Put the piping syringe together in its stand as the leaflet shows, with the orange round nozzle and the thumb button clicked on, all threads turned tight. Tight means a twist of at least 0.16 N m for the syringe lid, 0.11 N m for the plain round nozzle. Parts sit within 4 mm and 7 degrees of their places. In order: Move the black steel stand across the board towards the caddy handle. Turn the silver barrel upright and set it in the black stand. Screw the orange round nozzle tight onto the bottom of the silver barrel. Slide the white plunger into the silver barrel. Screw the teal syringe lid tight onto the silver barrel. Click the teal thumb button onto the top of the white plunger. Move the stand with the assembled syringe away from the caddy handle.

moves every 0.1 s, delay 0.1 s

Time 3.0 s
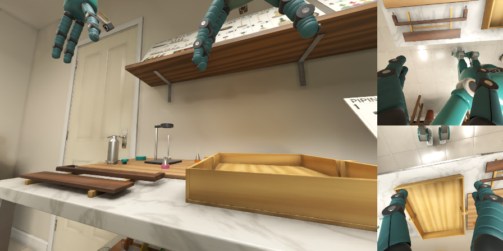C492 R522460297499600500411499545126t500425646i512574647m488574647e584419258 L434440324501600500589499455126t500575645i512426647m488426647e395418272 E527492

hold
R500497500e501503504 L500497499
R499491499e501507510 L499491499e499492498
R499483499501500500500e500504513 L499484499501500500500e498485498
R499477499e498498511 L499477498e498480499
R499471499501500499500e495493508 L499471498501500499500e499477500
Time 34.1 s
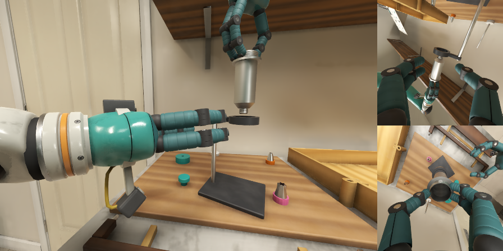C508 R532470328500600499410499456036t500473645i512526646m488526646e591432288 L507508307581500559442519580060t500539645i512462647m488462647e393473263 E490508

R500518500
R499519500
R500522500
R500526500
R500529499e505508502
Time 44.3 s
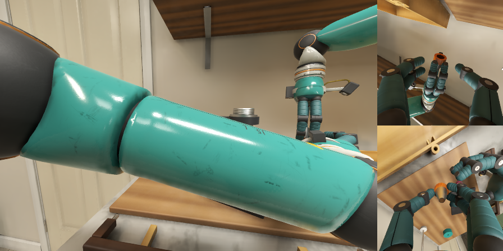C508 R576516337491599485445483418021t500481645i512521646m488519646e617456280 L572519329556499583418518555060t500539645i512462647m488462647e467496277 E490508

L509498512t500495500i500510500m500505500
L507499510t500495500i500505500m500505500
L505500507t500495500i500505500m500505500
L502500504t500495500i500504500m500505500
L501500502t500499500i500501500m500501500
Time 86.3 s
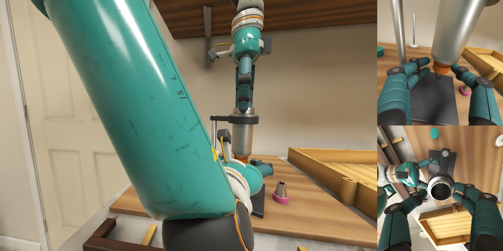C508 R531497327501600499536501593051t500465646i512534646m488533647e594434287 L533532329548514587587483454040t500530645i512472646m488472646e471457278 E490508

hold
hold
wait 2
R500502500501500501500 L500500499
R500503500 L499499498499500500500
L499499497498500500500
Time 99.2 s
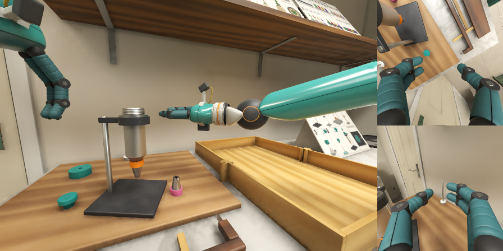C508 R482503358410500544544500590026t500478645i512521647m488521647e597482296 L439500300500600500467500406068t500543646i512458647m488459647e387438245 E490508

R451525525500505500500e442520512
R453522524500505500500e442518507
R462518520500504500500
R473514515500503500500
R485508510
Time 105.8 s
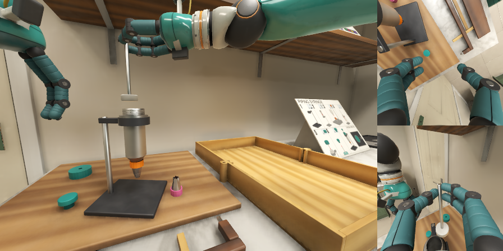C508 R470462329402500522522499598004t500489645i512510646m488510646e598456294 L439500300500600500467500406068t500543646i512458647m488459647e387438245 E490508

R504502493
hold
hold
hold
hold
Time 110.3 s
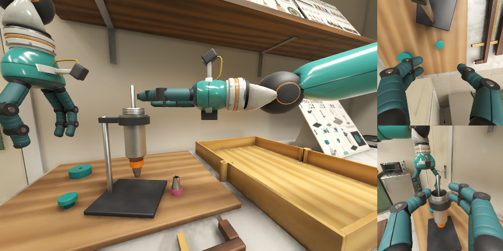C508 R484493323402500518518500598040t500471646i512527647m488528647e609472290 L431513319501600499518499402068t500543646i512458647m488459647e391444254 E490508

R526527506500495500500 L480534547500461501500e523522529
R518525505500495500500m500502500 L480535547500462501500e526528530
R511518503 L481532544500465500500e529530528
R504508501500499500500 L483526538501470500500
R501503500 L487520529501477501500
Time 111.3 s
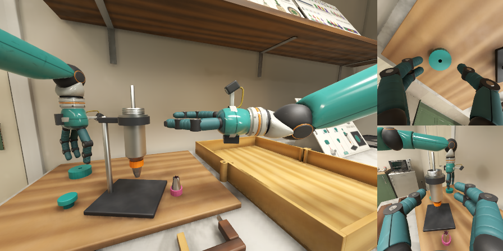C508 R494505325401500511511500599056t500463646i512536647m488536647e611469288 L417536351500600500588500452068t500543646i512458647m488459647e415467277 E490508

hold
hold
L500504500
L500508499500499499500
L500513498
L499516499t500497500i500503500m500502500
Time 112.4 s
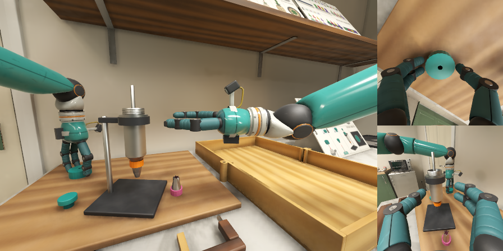C508 R494505325401500511511500599056t500463646i512536647m488536647e611469288 L417546350500600500588500453060t500539645i512462647m488461647e414472276 E490508

hold
Lm500499500
Lt500495500i500505500m500505500
hold
Lt500495500i500505500m500505500
Lt500495500i500505500m500505500
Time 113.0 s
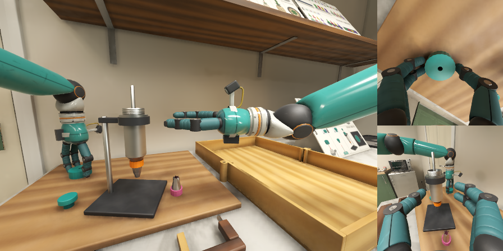C508 R494505325401500511511500599056t500463646i512536647m488536647e611469288 L416547350500600500588500453055t500536645i512464647m488464647e414473277 E490508

Lt500499500i500501500m500505500
Lm500501500
Lt500493499i500505499m500505499
Lt500486497i500510498m500509498
Lt500482495i500514497m500513497
Lt500483496
Lt500483496i500514498m500514498
Lm500514497
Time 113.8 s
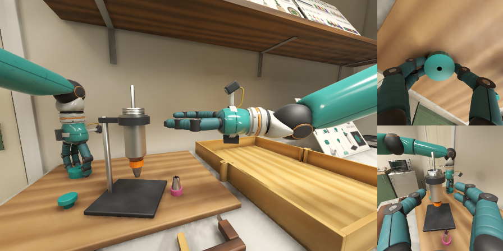C508 R494505325401500511511500599056t500463646i512536647m488536647e611469288 L417547350500600500588500453049t500533645i512466646m488467646e414473277 E490508

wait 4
L499501500
hold
hold
R496506499 L500498499
R491512498 L500494499
R485518497 L501488499
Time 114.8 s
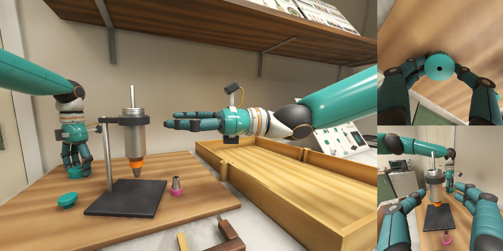C508 R494506325401500511511500599056t500463646i512536647m488536647e610470289 L416547350500600500588500453049t500533645i512466647m488468646e414473276 E490508

R482523497 L503481496
R482523496 L507473490e486474491
R486518496 L512466483500499500500e482466487
R493509498500500500500 L516460475500497500500e479462482
R498503499 L519457469500497500500e478462478
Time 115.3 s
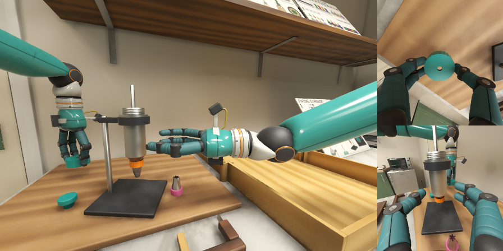C508 R485517323401500511511500599056t500463646i512536647m488536647e604480292 L419535346500600500589500454049t500533645i512466647m488468646e408462272 E490508

L521456465499497500500e481463476
L523457463499496500500
L526457464499495500500
L529458465499496499500
L534459469499496499500
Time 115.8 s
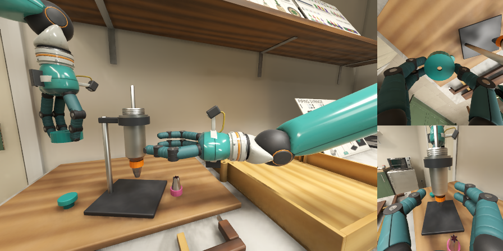C508 R485517323401500511511500599056t500463646i512536647m488536647e604481293 L431511327500600501592501461049t500533645i512466647m488468646e398442260 E490508

L538460474499496500500e510474492
L542462481499496500500e519474499
L546464486499496500500
L546469492499496500500
L542470497500497500500
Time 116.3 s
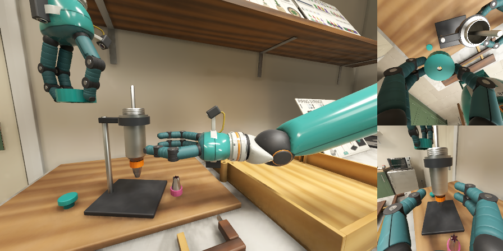C508 R485518323401500511511500599056t500463646i512536647m488536647e604481293 L453490315500600500595500468049t500533645i512466647m488468646e404429257 E490508

L533479500499498500500
L523487502
L512494502
L504497501
L501499500
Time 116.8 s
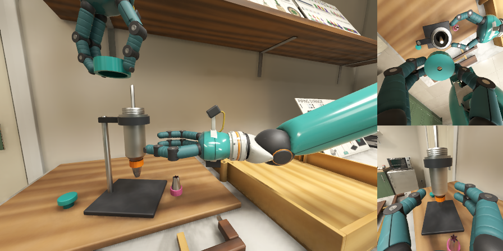C508 R485517323401500511511500599056t500463646i512536647m488536647e604481293 L469480314500600500596500471049t500533645i512466647m488468646e416424260 E490508

hold
hold
hold
L499500500500499500500
hold
L500500500
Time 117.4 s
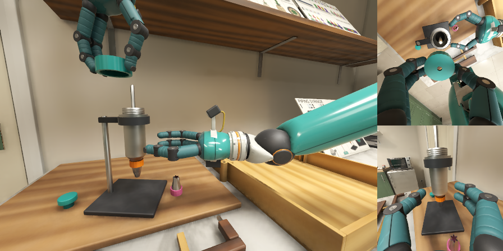C508 R485517323401500511511500599056t500463646i512536647m488536647e604481293 L469480314500600500596500472049t500533645i512466647m488468646e416424261 E490508

hold
Lt500484496i500514497m500513497
L501500503t500485497i500513498m500512498
L502500506501500500500t500486497i500512498m500511498
L503500511
L504500515501500499500t500486497m500510498
L505501517502500499500t500487497i500511498
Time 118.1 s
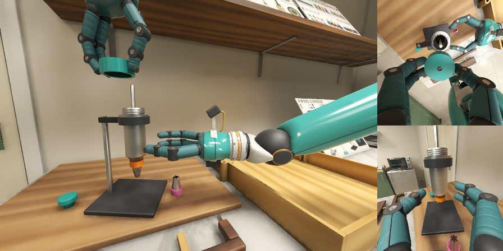C508 R485517323401500511511500599056t500463646i512536647m488536647e604481293 L470480317500600501596500472049t500533645i512466647m488468646e418425262 E490508

R498500500 L505502516
R496500500 L504503512e510501505
R493501500 L502505508
R489501500 L501508504501500500500
R486501501 L500511501
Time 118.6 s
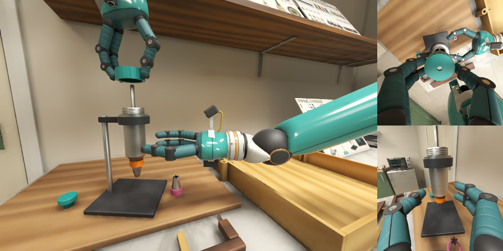C508 R483517323401500511511500599056t500463646i512536647m488536647e603482293 L472481324501600502596500472049t500533645i512466647m488468646e423426265 E490508

R484500502 L500512500500499500500
R484500501t500501500i500499500m500499500 L500513499500496500500
R487500501t500505499i500497500m500497500e488502504 L500513500500488500500
R489500501t500501500i500499500m500499500 L500513500500479500500
R492499501 L501511500500471500500
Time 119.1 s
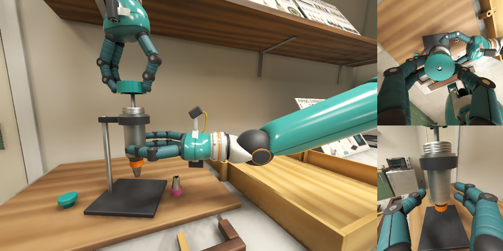C508 R475518324401500511511500599054t500464646i512535647m488535647e597484296 L472488324500600503598500480049t500533645i512466647m488468646e422428266 E490508

R496502500 L500513500499465500500
L500509500500468500500
L500507500500476500500
R500500500 L500505500500485500500e504496499
Rt500505500i500496500m500496500 L500503500500493500500
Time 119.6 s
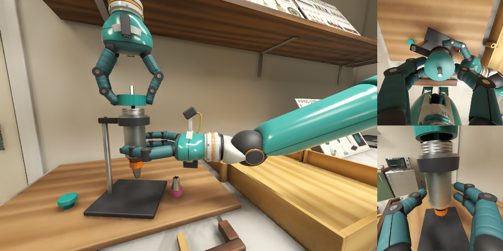C508 R473518324401500511511500599053t500464646i512535647m488535647e595485296 L472494324499600503594500534049t500533645i512466647m488468646e423428266 E490508

Ri500495500m500495500
Rt500506500i500495500m500495500
Rt500506500i500495500m500495500
Rt500506500i500495500m500495500
Rt500500499i500495500m500495500
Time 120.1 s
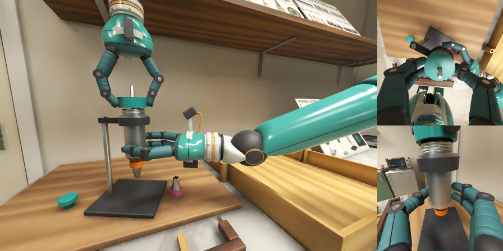C508 R473518324401500511511500599042t500470646i512530647m488530647e595485296 L472495324499600503592500539049t500533645i512466647m488468646e424427266 E490508

Rt500504498i500498499m500497499
Rt500509497i500495498m500495498
Rt500515497i500492498m500492498
Rt500514497m500491498
Ri500491498
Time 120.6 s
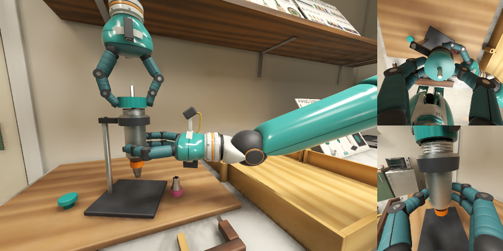C508 R473518324401500511511500599039t500472645i512528646m488528647e595485296 L472495324499600503592500539049t500533645i512466647m488468646e424427266 E490508

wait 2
L500501500
hold
L500502500
L500503500
L500504500
L500504500
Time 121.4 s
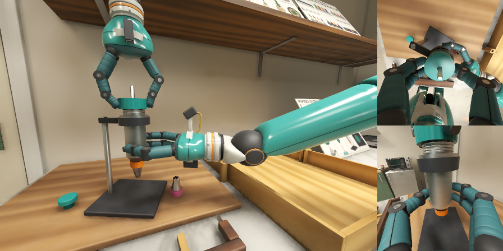C508 R473518324401500511511500599039t500472645i512528646m488528647e595485296 L472495324499600503592500539049t500533645i512466647m488468646e424428266 E490508

L500500500
L499498500
hold
hold
hold
hold
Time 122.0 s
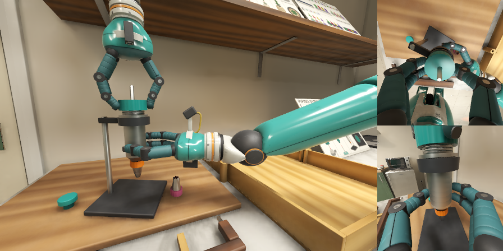C508 R473518324401500511511500599039t500472645i512528646m488528647e595485296 L472496325499600503592500539049t500534645i512467647m488468646e423428266 E490508

hold
Lt500484496i500513497m500512498
L500502500500502500500t500483496i500514497
L499502500500513500500
L499501499500528500500
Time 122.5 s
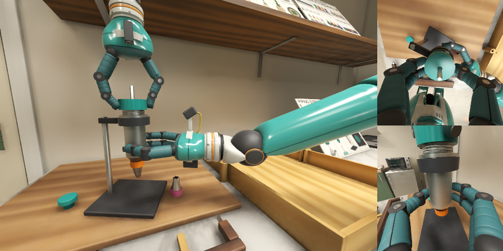C508 R473518324401500511511500599039t500472645i512528646m488528647e595485296 L472496325499600503592500538049t500533645i512467647m488468646e423428266 E490508

L499500499500543500500
L499500500500553500500e493510503
L499500500500558500500
L500500500500560499500e494511503
L500501500500559499500
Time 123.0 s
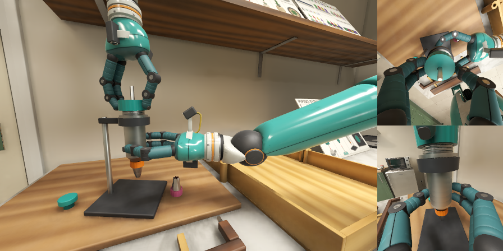C508 R473518324401500511511500599039t500472645i512528646m488528647e595485296 L472496324501600502591500458049t500533645i512467647m488468647e420433268 E490508

L499500500501559499500
L499500500500559499500e496511504
L499500500500559500500
L500500500500560500500
L500500500500560500500e500509503
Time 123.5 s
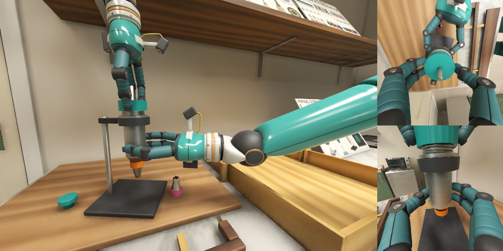C508 R473518324401500511511500599039t500472646i512528646m488528647e595485296 L471496324503600499503499400049t500533645i512467647m488468646e418440270 E490508

L500500500500560499500
L499500500500559499500e501507503
L499500500500559500500
L499500500500560500500
L499500500500560500500e502506503
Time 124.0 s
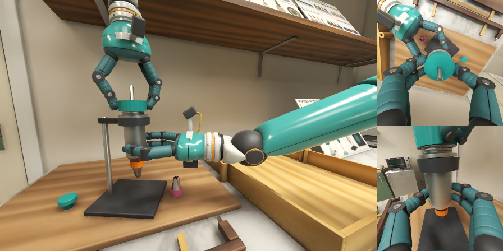C508 R473518324401500511511500599039t500472646i512527646m488528646e595485296 L471496325501600497411499454049t500533645i512466647m488468647e418444273 E490508

L499500500500559500500
L500500499500559500500e501504502
L499500499500558500500
L499500499500548500500
L499500500500536500500t500488497i500511498m500510498
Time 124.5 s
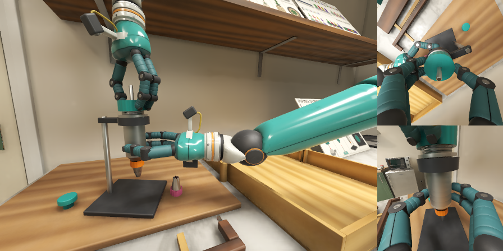C508 R473518324401500511511500599039t500472646i512527646m488528646e595485296 L472496325498600498419500559049t500533645i512466647m488467647e419448274 E490508

L499500499500520500500t500496499i500504499m500504499
L498500499500507500500t500501500i500499500m500499500
Lt500502500i500498500m500498500
Lt500503500i500496500m500497500
Lt500504500i500495500m500496500
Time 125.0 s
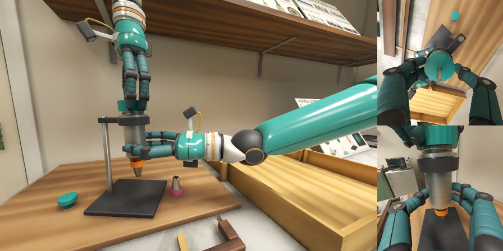C508 R473518324401500511511500599039t500472646i512528646m488528647e595485296 L471496325497600498444500583053t500535645i512465647m488466647e419449275 E490508

Lt500505500i500496500m500495500
hold
Lm500498500
hold
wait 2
L501500500500488500500e501495499
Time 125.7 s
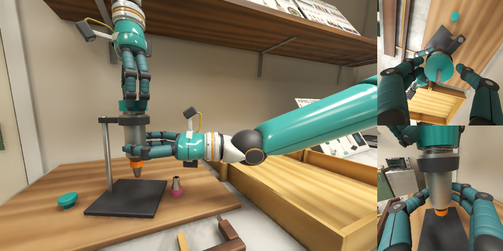C508 R473518324401500511511500599039t500472646i512528646m488528647e595485296 L471496325497600498444500583063t500540645i512461647m488460647e419449275 E490508

L501500500500474500500
L500500500500460500500
L499500500499451500500
L500500500499447500500e500493497
L500500500499446500500
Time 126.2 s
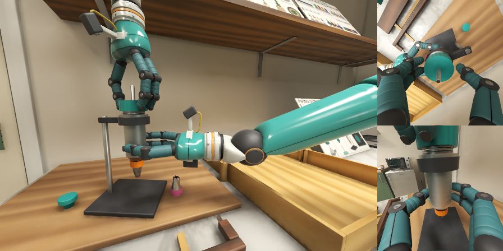C508 R473518324401500511511500599039t500472646i512528646m488528647e595485296 L471496324499600497409500541063t500540645i512461647m488460647e419448274 E490508

L500499499499446500500
L501501499499446500500
L501500500499446501500e500492497
L500500500499446501500
L500499500499446500500
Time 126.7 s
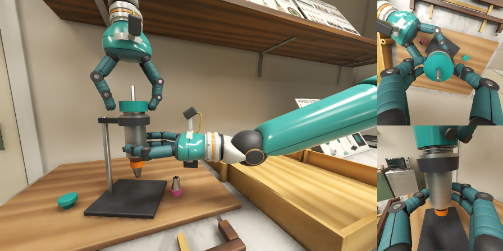C508 R473518324401500511511500599039t500472646i512528646m488528647e595485296 L472497324502600496417499444063t500540645i512461647m488460647e418444273 E490508

L500500500499446500500e499491496
L501500500499446501500
L501500499499446501500
L501501499499446501500e501490496
L500500500499446501500
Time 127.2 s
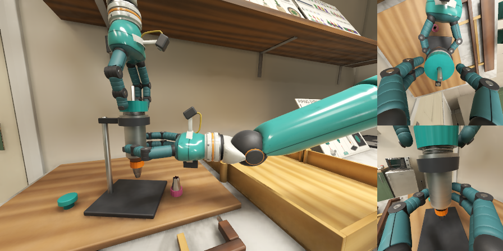C508 R473518324401500511511500599039t500472646i512528646m488528647e595485296 L472497324503600499505498400063t500540645i512461647m488460647e418440271 E490508

L500500500499446501500
L500500501499446501500e505489496
L501500500499446501500
L501500500499446501500
L501502500498446501500e508490498
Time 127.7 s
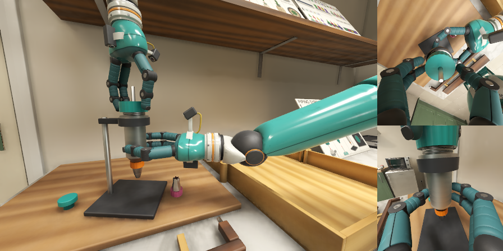C508 R473518324401500511511500599039t500472646i512528646m488528647e595485296 L472497325502600501588499452063t500540645i512461647m488460647e420434268 E490508

L500500501499448501500t500496500i500504500m500504500
L500499500499456502500t500495500i500505500m500505500
L500499500499467501500t500495500i500505500m500505500
L500500500500482501500t500495500i500505500m500505500
L500500500500494500500t500500501i500505500m500505500
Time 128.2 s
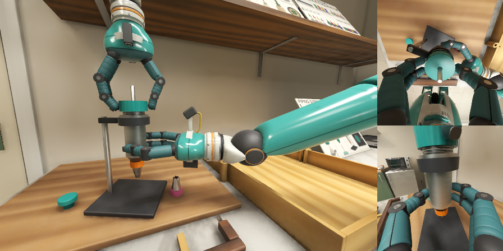C508 R473518324401500511511500599038t500472646i512528646m488528647e595485296 L472497325500600500594500535055t500537645i512465647m488464647e424430267 E490508

Lt500501500i500505500m500505500
L500500500500503500500t500497500i500502500m500502500
L501500500500514500500t500489498i500505499m500505499
L501500500500528500500t500482496i500510498m500509498e499503501
L500500500500543500500t500482495i500513497m500512497
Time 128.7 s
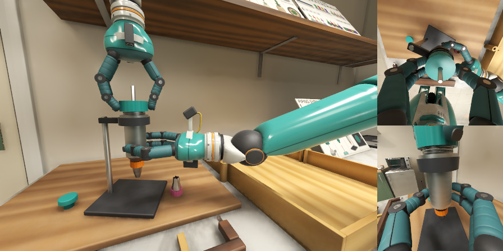C508 R473518324401500511511500599038t500472646i512528646m488528647e595485296 L472497325500600500595500532051t500535646i512467647m488467647e424430268 E490508

L500500500501554500500t500482496i500514497m500514497
L499501500500558500500i500515497e493510503
L499500499500559500500
L499499499500559499500
L499499500500560499500e495509502
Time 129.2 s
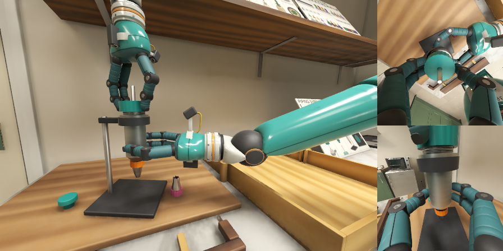C508 R473518324401500511511500599038t500472646i512528646m488528646e595485296 L472497324499600500580501440049t500533645i512467647m488468647e421435269 E490508

L499500500500560500500
L500500500501560500500
L500501500500559500500e496509503
L499499500500559500500
L499499500500560500500e498507502
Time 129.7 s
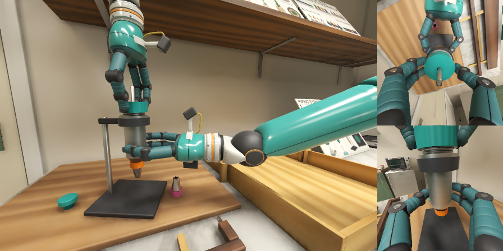C508 R473518324401500511511500599038t500472646i512528646m488528646e595485296 L472497324500600501481500402049t500533645i512467647m488468647e419440271 E490508

L499499500500560500500
L500500500500559500500
L500501500500559500500e499508503
L500499501500560500500
L499499501500560500500e499506502
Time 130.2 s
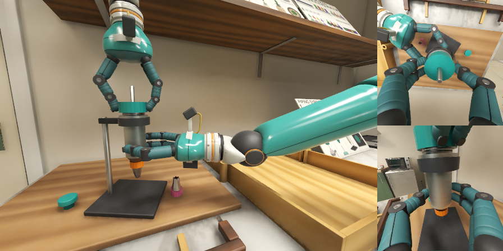C508 R473518324401500511511500599038t500472646i512528646m488528646e595485296 L472497325500600500403500474049t500533645i512467647m488468647e418445272 E490508

L500500500500559500500
L500500500501557500500
L500499500501549500500e500503501
L500499500500536500500t500487497i500511498m500510498
L499499500500520500500t500496499i500504499m500504499
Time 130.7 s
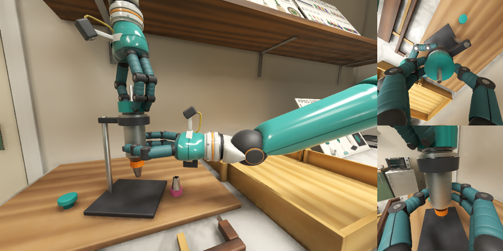C508 R473518324401500511511500599038t500472646i512528646m488528646e595485296 L472497325500600501430500571049t500533645i512467647m488468647e417448274 E490508

L499500500t500501500i500499500m500499500
Lt500502500i500498500m500498500
Lt500503500i500497500m500497500
Lt500504500i500496500m500496500
Lt500505500i500495500m500495500
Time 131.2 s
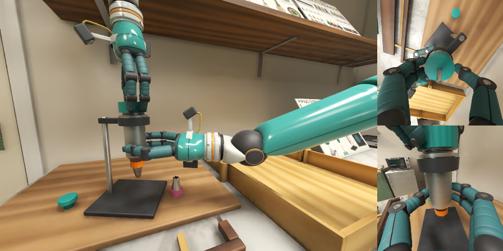C508 R473518324401500511511500599038t500472646i512528646m488528647e595485296 L472497325500600500443500582054t500536645i512465647m488465647e417449274 E490508

hold
Lt500502500i500498500m500498500
hold
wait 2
L500500500500487500500
L500500500500471501500
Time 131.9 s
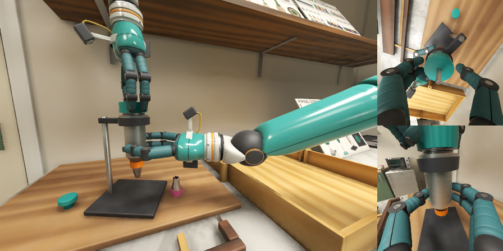C508 R473518324401500511511500599038t500472646i512528646m488528647e595485296 L472497325500600500443500582063t500540645i512461647m488461647e417449274 E490508

L500500500500457501500e502493499
L500500500499447500500
L500500499500442500500
L500500499500440500500e501492497
L500500499500440500500
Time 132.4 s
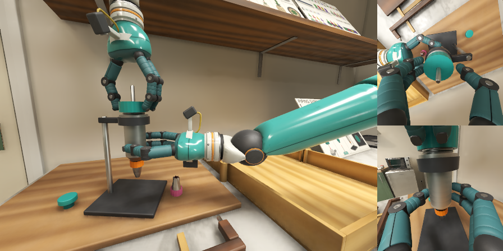C508 R473518324401500511511500599038t500472646i512528646m488528647e595485296 L471497325499600500401499514063t500540645i512461647m488461647e417446273 E490508

L500499499500440500500
L500501499499441500500e502492498
L500500500499441500500
L501500500500440500500
L501500499500441500500e503490497
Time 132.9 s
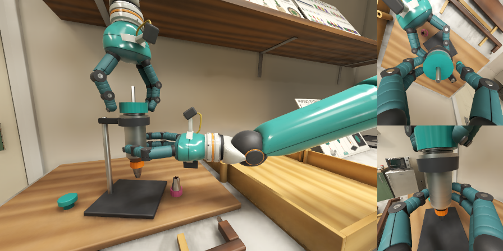C508 R473518324401500511511500599038t500472646i512528646m488528647e595485296 L471497324499600499444499417063t500540645i512461647m488461647e418442272 E490508

L501500500500441501500
L501499500500441501500
L501501500500440500500e503491497
L500500500500440500500
L500500500500441500500e505489497
